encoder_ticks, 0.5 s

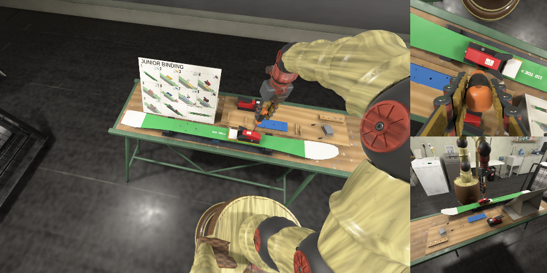R joints -2 -7 33 100 2 54 161, 498 21 250, -1 2 -100, -33 94 2, 31. Torso joints 259. Base. Camera 39 201 873, 46 6 -89, 14 -99 0
2031,1968,2421,3189,2068,2665,3882,31,259,0,0,2048

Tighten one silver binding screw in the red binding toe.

2030,1967,2420,3190,2065,2666,3905,22,259,0,0,2048
